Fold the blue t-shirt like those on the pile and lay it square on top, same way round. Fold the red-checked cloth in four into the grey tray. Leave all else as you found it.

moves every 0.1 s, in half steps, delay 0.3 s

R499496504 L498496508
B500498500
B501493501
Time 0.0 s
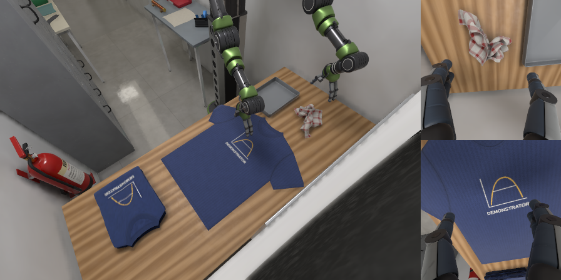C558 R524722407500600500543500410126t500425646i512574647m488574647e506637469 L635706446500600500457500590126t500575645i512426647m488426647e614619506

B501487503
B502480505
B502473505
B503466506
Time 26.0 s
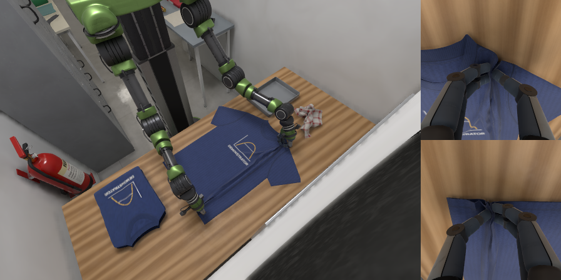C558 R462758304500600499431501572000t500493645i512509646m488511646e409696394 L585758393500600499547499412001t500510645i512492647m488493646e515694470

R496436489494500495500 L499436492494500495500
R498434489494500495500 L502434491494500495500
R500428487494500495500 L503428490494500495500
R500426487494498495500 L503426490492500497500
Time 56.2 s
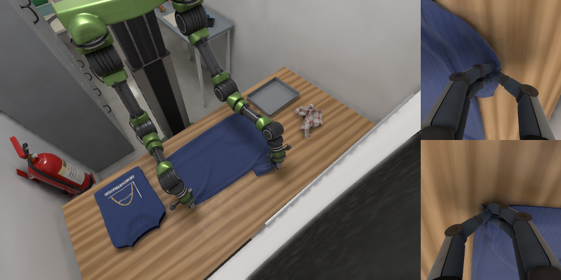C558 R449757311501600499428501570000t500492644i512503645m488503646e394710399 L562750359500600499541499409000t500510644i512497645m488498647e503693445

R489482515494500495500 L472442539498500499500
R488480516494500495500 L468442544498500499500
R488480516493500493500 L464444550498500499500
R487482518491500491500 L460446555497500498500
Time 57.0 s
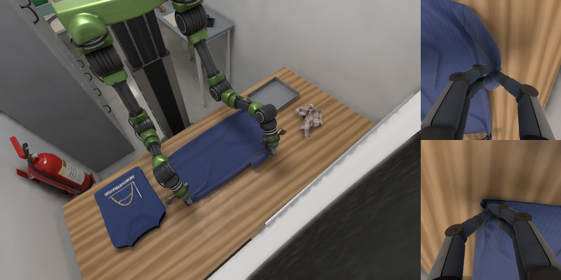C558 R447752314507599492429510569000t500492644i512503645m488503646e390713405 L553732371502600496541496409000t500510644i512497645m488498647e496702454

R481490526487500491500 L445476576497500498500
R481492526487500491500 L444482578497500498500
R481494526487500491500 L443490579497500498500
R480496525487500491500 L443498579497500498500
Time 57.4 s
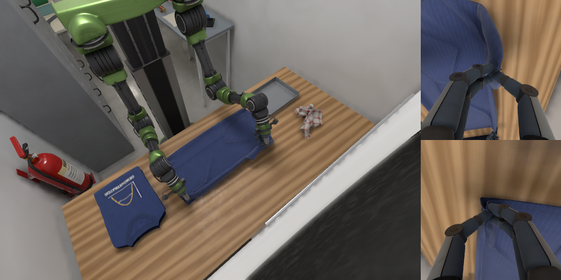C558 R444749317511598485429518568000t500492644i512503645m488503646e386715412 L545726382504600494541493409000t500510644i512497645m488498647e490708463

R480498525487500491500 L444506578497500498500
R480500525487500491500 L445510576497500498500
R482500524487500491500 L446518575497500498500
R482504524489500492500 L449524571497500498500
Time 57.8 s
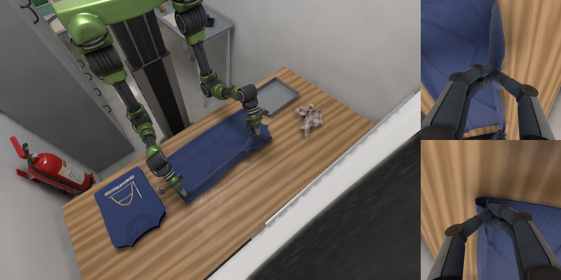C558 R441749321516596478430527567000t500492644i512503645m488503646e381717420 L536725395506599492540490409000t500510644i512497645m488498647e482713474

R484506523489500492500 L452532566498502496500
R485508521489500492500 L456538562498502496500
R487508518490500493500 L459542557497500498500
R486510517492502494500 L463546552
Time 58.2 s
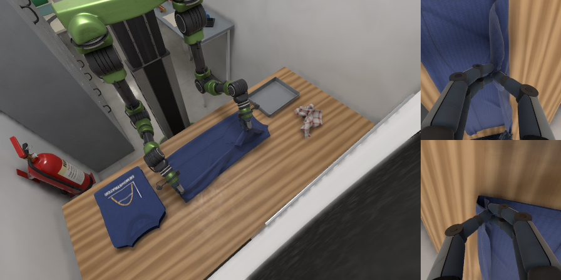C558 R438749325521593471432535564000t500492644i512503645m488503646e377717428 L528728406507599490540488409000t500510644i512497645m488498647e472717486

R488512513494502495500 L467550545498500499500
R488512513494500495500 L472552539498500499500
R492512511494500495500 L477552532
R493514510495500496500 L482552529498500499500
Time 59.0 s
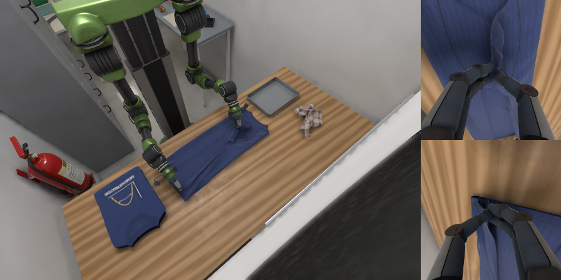C558 R435753329527589464435545561000t500492644i512503645m488503646e372717438 L518744420509599487540485410000t500510644i512497645m488498647e455716508

R498510503498500499500 L494544508498500499500
R498510503 L496538505
L496526505
hold
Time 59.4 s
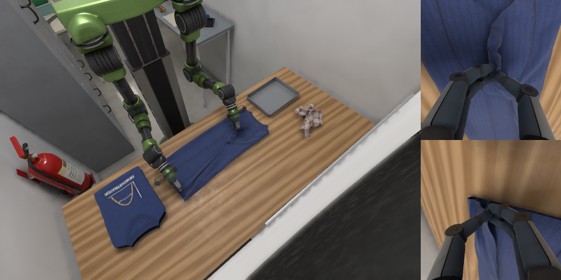C558 R435755330527589463435546561000t500492644i512503645m488503646e371717439 L516752423510599487540484410000t500510644i512497645m488498647e452715512

hold
hold
hold
R495496506
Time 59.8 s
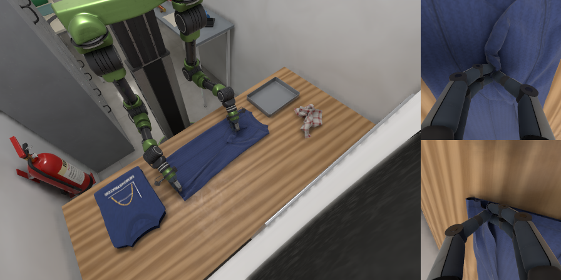C558 R434756330528588462435546561000t500492644i512503645m488503646e371717440 L516756423510599486540483410000t500510644i512497645m488498647e450715514

R491494513
R484492518
R482492522
R480494525
R478498526
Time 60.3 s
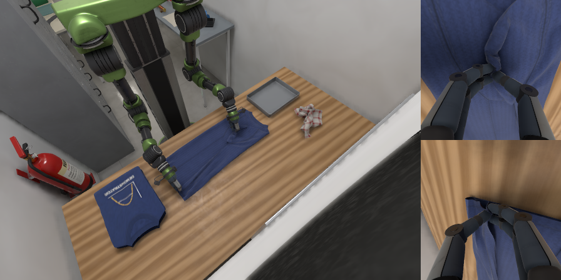C558 R434756331528588462435546561000t500492644i512503645m488503646e371717441 L516756423510599486540484410000t500510644i512497645m488498647e450715514

R477500525
R477504525
R479504522
R484506518
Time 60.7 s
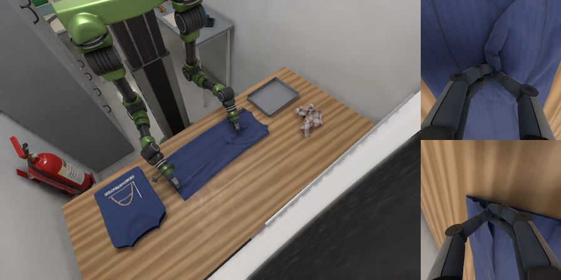C558 R431755335528588462435546561000t500492644i512503645m488503646e369716445 L516756423510599486540484410000t500510644i512497645m488498647e450715514

R489504512
hold
hold
hold
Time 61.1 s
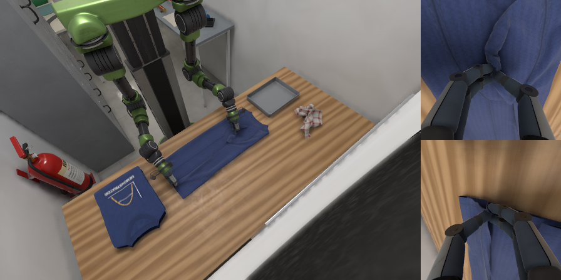C558 R428756338528588462435546560000t500492644i512503645m488503646e368715449 L516756423510599486540483410000t500510644i512497645m488498647e450715514

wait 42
R499498502497500500500t500525485i500480489m500480489 Lt500474485i500519490m500523487
Rt500514491i500492494m500491494 Lt500485492i500508495m500510493
R498496503t500493499i500512500m500512500 L499498502t500505499i500488500m500488499
R498496503t500479502i500524501m500523501 Lt500519501i500477501m500476500
R498494503t500476503i500526502m500526502 Lt500522502i500475501m500474500
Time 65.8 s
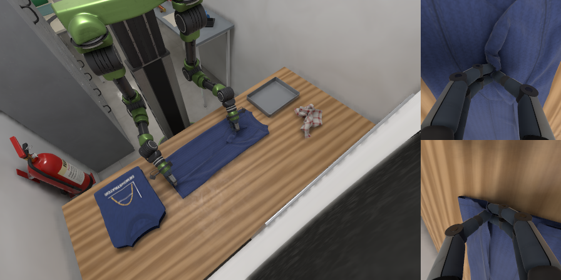C558 R427756338528588462435546560000t500492644i512503645m488503646e367715450 L516756423510599486540483410000t500510644i512497645m488498647e450715514

R498494503i500518501m500518501 L499498502i500483501m500481501
R498494503t500494500i500507500m500508500 Lt500506501m500491501
R496496505m500502500 L498496503i500498500m500498500
R496496505 L498496503498500499500
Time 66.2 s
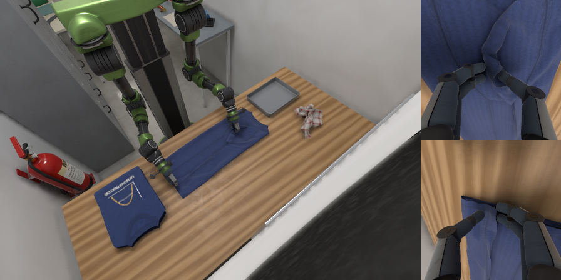C558 R427756339528588461435547560029t500476645i512522646m488521647e367715451 L516756423510599486540484410028t500524645i512478646m488479646e450715514

R498496503
R498494503
hold
hold
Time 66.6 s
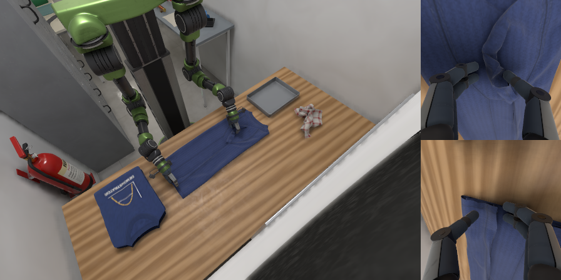C558 R426755339528588461435547560042t500470645i512529646m488529647e367715451 L516756423510599486540483410042t500530646i512471646m488471646e450714514

hold
R495482506503498502500 L498482506
R489464512506498505500 L497466508
R484444518511496508500 L497448508502500501500
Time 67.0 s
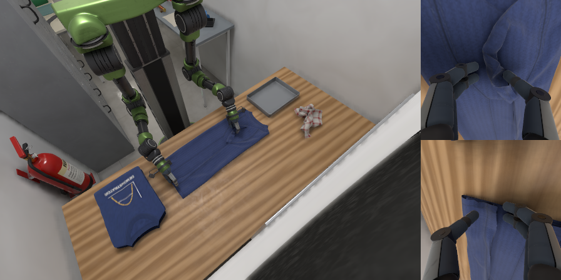C558 R426755339528588461435547560042t500470645i512529646m488529647e367715451 L516755423510598486540483410042t500530646i512471646m488472646e450714515

R479436522513496512500 L496436505503502502500
R478432521517492517500 L498430499506502505500
R473434520519490518500 L499430492509504504500
R473440517519490518500 L501436486511504505500
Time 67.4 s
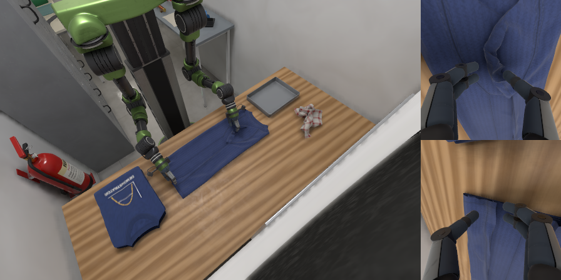C558 R425749341525590465433542561042t500470645i512529646m488529647e367715451 L515750424510599486539483410042t500530646i512471646m488472646e450714515

R474450516515490516500 L502446484510506507500
R482468512 L502462487
R490482507506496505500
L498492499502500501500
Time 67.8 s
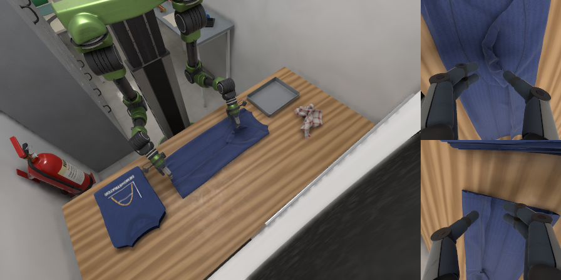C558 R421739345518595475426530561042t500470645i512529646m488529647e369716447 L515739423507599491538488408042t500530646i512471646m488472646e454716509

R498496503502500501500
hold
hold
hold
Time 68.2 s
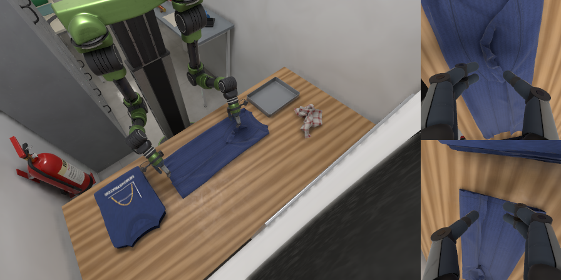C558 R419736346515597479424525560042t500470645i512529646m488529647e371716444 L515736421505600493537491407042t500530646i512471646m488472646e458717505

R500496500 L500496503
R499488502e500488500 L500486503e500488500
R499474502e500474500 L499474502e500474500
R499458502e499458502 L499458502e500458500
R499446502e500450500 L499446502e501450498
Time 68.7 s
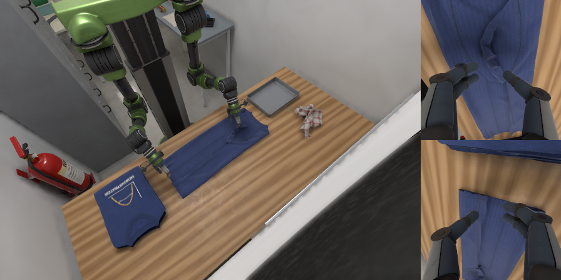C558 R419736346515597479424524560042t500470645i512529646m488529647e371716444 L515736421505600493537491408042t500530646i512471646m488472646e458717504

R499434502e501446496 L499434502e504446495
R499434502e501446496 L499434502e504446495
R499438502e501446498 L499438502e502446497
R499442502e500446500 L499442502e501446498
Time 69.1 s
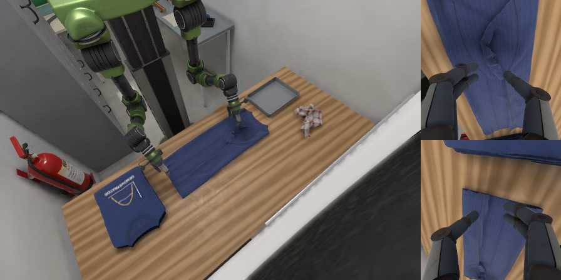C558 R419730346515597479424524560042t500470645i512529646m488529647e371711444 L515730421505600493537491407042t500530646i512471646m488472646e458711504

R499444502e500446500 L499444502e500446500
R499444502e500446500 L499444502e500446500
R499446502e500446500 L499446502e500446500
R499446502e499446502 L499446502e500446500
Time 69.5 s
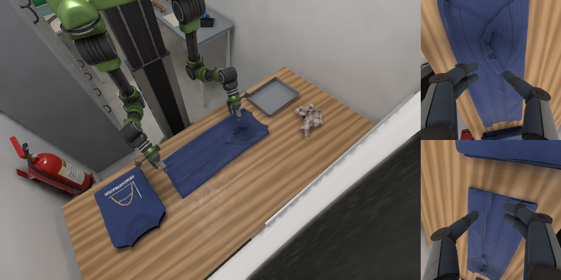C558 R419720346515597479424524560042t500470645i512529646m488529647e371702443 L515720421505600493537491408042t500530646i512471646m488472646e459703504

R499444502e500446500 L499444502e500446500
R500446503e500446500 L499446502e500446500
R500446503e500446500 L499446502e500446500
R499446502e499446502 L498446503e500446500
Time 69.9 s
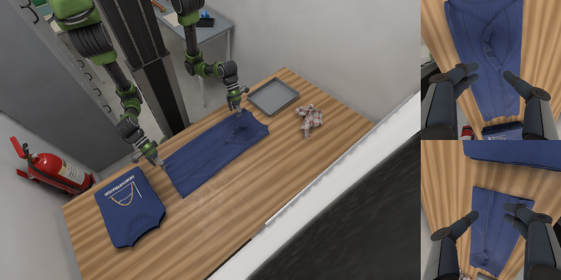C558 R419711346515597479424524560042t500470645i512529646m488529647e371693443 L515711421505600493537491408042t500530646i512471646m488472646e459694504

R499446502e499446502 L498446503e499446502
R499450502e500446503 L498450503e499446502
R499460502e498446506 L499460502e496446505
R498472503e498460506 L499474502e496460505
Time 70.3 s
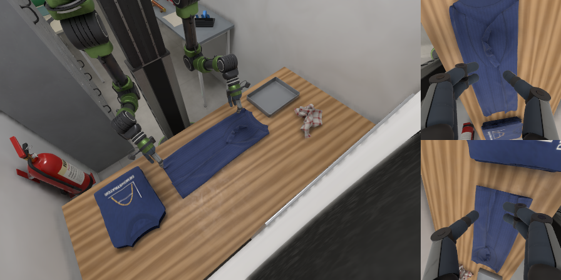C558 R419702346515597479424524560042t500470645i512529646m488529647e371685443 L515702421505600493537491408042t500530646i512471646m488472646e459685504

hold
hold
hold
hold
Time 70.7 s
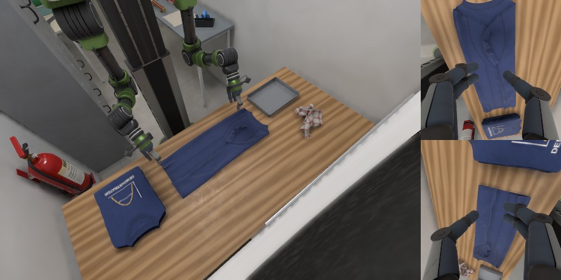C558 R419695345515597479424524560042t500470645i512529646m488529647e371676444 L515695421505600493537491408042t500530646i512471646m488472646e458676504

B501498496
R499498502 B504494483
B507488466
B510482451
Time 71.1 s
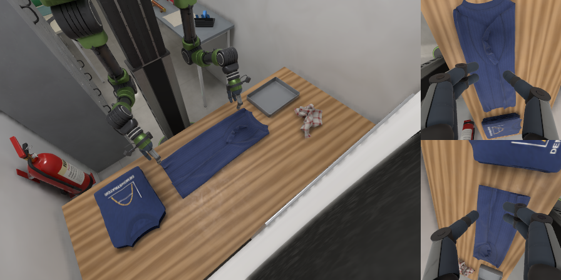C558 R419695346515597479424524560042t500470645i512529646m488529647e371675444 L515695421505600493537491407042t500530646i512471646m488472646e458675505

L494498494 B512477441
B513475436
B513476436
B511478441
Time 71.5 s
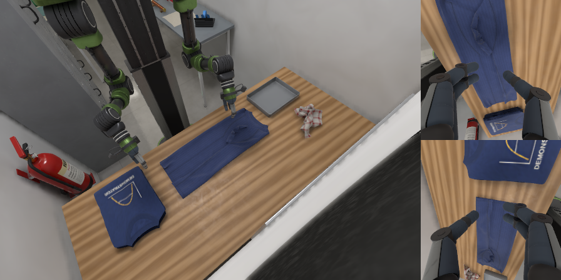C558 R401694340512597477431524568042t500470645i512529646m488529647e365675443 L505695404504600492526491404042t500530646i512471646m488472646e458675495

B509482452
B506488467
B503495485
hold
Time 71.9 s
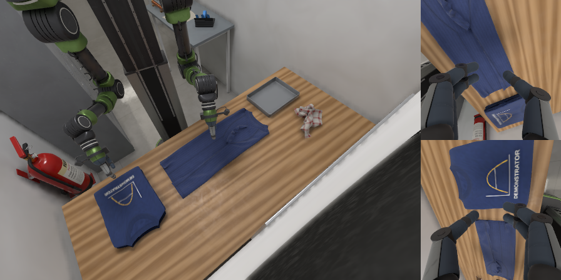C558 R368695332508597476445524580042t500470645i512529646m488529647e353675441 L483695376503600492508492401042t500530646i512471646m488472646e454675475

hold
hold
hold
hold
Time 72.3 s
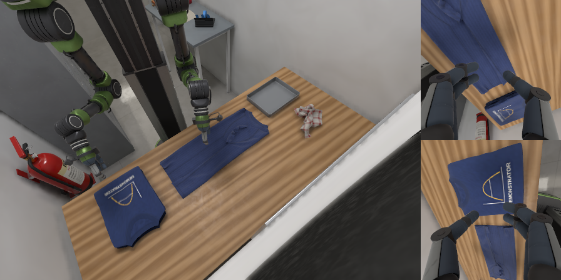C558 R361695333507597476449525582042t500470645i512529646m488529647e349675442 L478694371503600492504491400042t500530646i512471646m488472646e452675469

hold
hold
hold
hold
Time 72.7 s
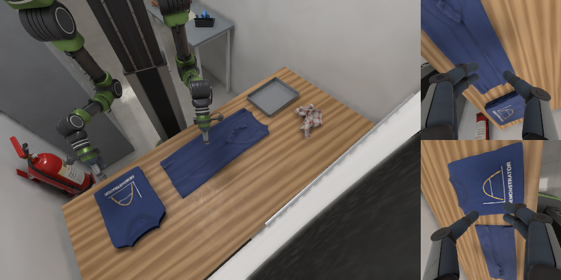C558 R362695332507597476449524582042t500470645i512529646m488529647e350675441 L478695371503600492504491400042t500530646i512471646m488472646e452675469

E506502
E526509
E554518
E573525
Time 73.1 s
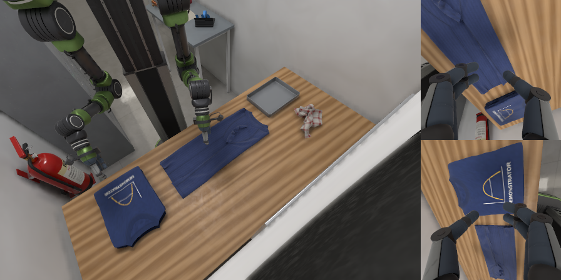C558 R362695332507597476449524582042t500470645i512529646m488529647e350675441 L478695371503600491504491400042t500530646i512471646m488472646e452675469

E572525
E550517
hold
hold
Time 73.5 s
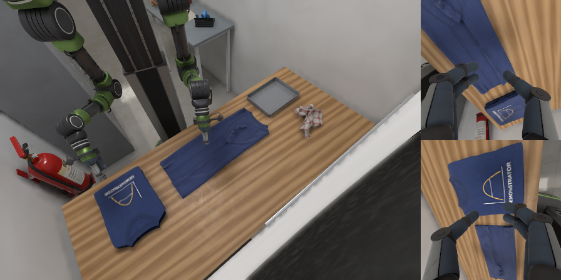C558 R362695332507597476449524582042t500470645i512529646m488529647e350675441 L478695371503600492504491400042t500530646i512471646m488472646e452675469

hold
hold
hold
hold
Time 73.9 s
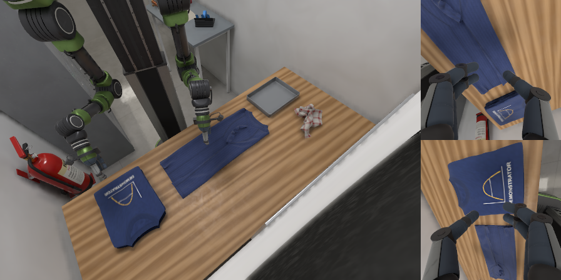C558 R362695332507597476449524582042t500470645i512529646m488529647e350675441 L478695371503600491504491400042t500530646i512471646m488472646e452675469

R505508504502494501500t500504500i500496500m500496500 L498508493500504500500t500496500i500504500m500503500
R512516507502490504500t500507499i500495500m500494499 L495516484503508500500t500496499i500502500
R520524507505484506500t500502500i500498500m500497500 L492526477503512500500t500486496i500510498m500510498
R521528508506480509500t500508498i500494499m500493498 L490530473504516498500t500496499i500502500m500502500
R524532508506478509500t500499500i500500501m500501500 L488534469504518498500t500489497i500509498m500508498
R526534512506476509500t500498501 L486536465504518498500t500506502i500497501m500497501
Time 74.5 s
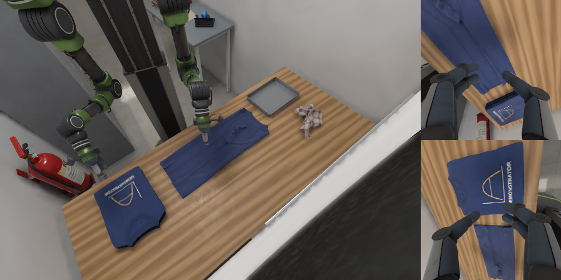C558 R362695333507597476447524582038t500472645i512527646m488527647e349675441 L478695371503600492503492400039t500528646i512472646m488473646e452676468

R529536514506474509500m500503501 L484538464503520500500i500497501
R529538514506472509500i500501500 L483538463503520500500
R532540514506470509500 L481542461503522500500
R534542515506468509500 L481542459503522500500
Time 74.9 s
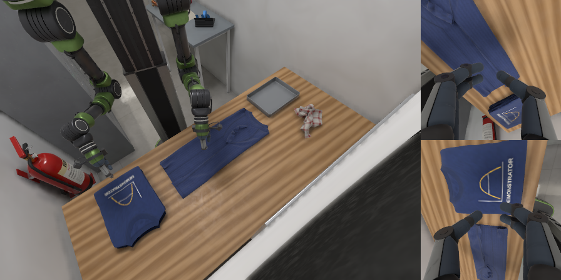C558 R366701334504598480436518575032t500475645i512525647m488524646e349675440 L476701365503600494493495400022t500519643i512479645m488480645e454676464

R536544519508466509500 L478546459503524500500
R536544522508466509500 L476546458503524500500
R538544523506464509500 L474548458503524500500
R539546524506464509500 L472546457501524498500
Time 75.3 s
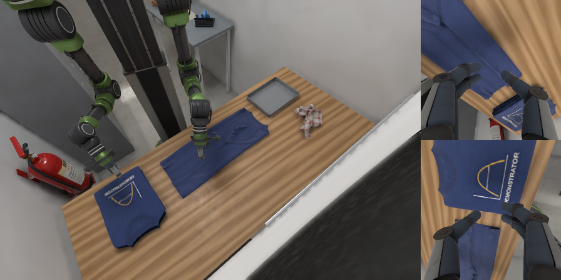C558 R371708336502599484424512564035t500474646i512525647m488526647e348675439 L473708358503600496481497402034t500526645i512475646m488475646e455676459

R538546526506462509500 L471548459503524500500
R538546526507462508500 L470548460503524500500
R539546528505460506500 L468548459502524501500
R540546530506460505500 L467546461502524501500
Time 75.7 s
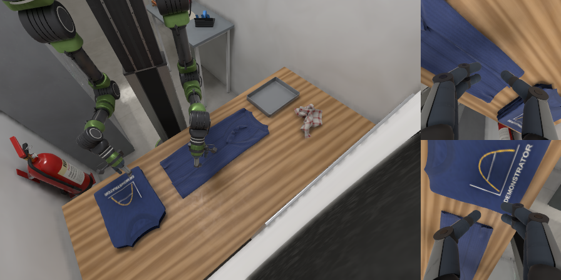C558 R378715339499599488412505548035t500474646i512525647m488526647e348676438 L469716351503600498467499405034t500526645i512475646m488475646e457676452

R541544532506460505500 L464546461500524500500
R540544534505460504500 L464544464500524500500
R538544536505460504500 L463542466502524501500
R538544536505460504500 L462542467502524501500
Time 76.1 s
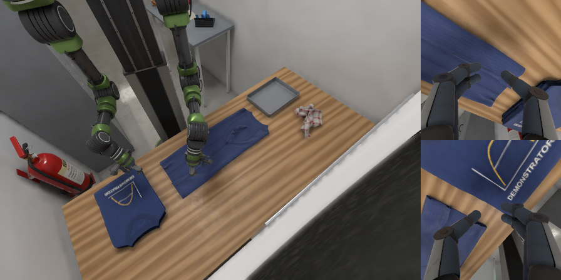C558 R384723343497600491404499527035t500474646i512525647m488526647e347676437 L464724344503600499455501411034t500526645i512475646m488475646e457675445

R538542536505460504500 L461540469500522503500
R537540537504460501500 L461540472499522502500
R534538538504462501500 L462538474499520502500
R533538539504462501500 L462536477499520502500
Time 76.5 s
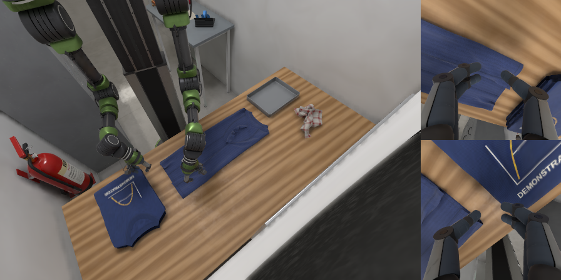C558 R390731349496600493400496504035t500474646i512525647m488526647e347676435 L458732338503600500443501418034t500526645i512475646m488475646e458674438

R530536540504464501500 L461534479500518503500
R530534540506464499500 L463532480500518503500
R529532539504466498500 L464530481502516501500
R527530537504468498500 L465528484500516500500
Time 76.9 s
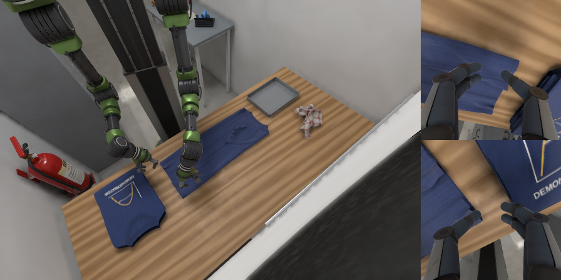C558 R396737355496600495402495482035t500474646i512525647m488526647e347676434 L452738333502600500434501425034t500526645i512475646m488475646e457672432

R524528538504470498500 L467524488499516502500
R523526537505472496500 L468522489499514502500
R521524535505472496500 L472520491499512502500
R520522534505474496500 L472518491499512502500
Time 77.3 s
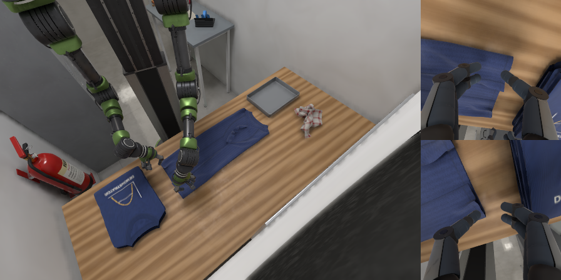C558 R401743361497600496407496463035t500474646i512525647m488526647e347676433 L446744330501600501427501432034t500526645i512475646m488475646e456670426

R517520530504478498500 L476516492499510502500
R515516526504480498500 L479514495500510500500
R510510520 L485508497
hold
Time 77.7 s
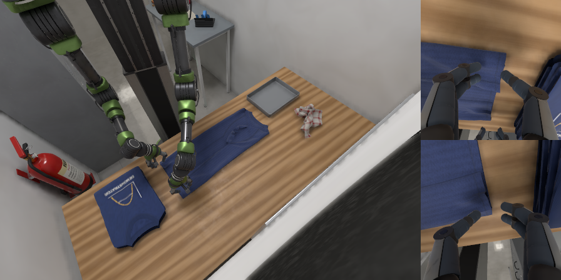C558 R405747366499600499414498449035t500474646i512525647m488526647e347676432 L441747328500600500422500438034t500526645i512475646m488475646e455669422

hold
hold
L500500503
hold
